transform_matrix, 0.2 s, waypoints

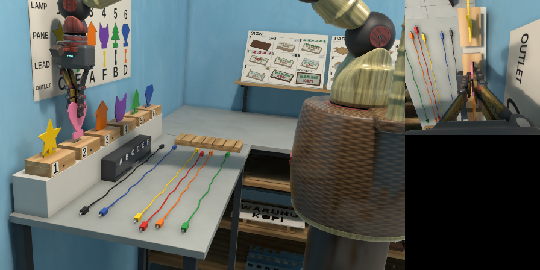R 795 236 227, 0 0 -100, 100 1 0, 3. Base. Camera 206 1171 471, 23 -94 -27, -97 -25 6
matrix: -0.008 1.000 -0.002 0.795 1.000 0.008 0.004 0.236 0.004 -0.002 -1.000 0.227; gripper: 0.003
base: 0.000 0.000 0.000

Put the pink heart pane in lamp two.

matrix: -0.008 1.000 -0.001 0.799 1.000 0.008 0.004 0.231 0.004 -0.001 -1.000 0.218; gripper: 0.000
